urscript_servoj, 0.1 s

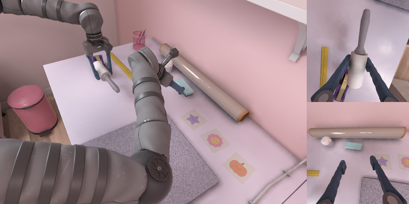R joints 52 46 -57 98 55 -84 81, 693 -310 139, 66 -12 -74, -17 -98 0, 82. L joints 82 12 -95 68 -115 91 -81, 595 0 104, -5 -13 -99, -94 34 0, 45. Camera 152 -559 652, 58 36 -73, 57 -82 5
servoj([0.9048, 0.8020, -1.0022, 1.7076, 0.9535, -1.4744, 1.4218]) # right
rq_move(86) # right
servoj([1.4388, 0.2149, -1.6589, 1.1935, -2.0084, 1.5937, -1.4173]) # left
rq_move(161) # left

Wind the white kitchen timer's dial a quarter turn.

servoj([0.9047, 0.8022, -1.0021, 1.7077, 0.9536, -1.4735, 1.4212]) # right
servoj([1.4219, 0.1813, -1.6385, 1.1513, -2.0386, 1.5803, -1.2165]) # left
rq_move(186) # left
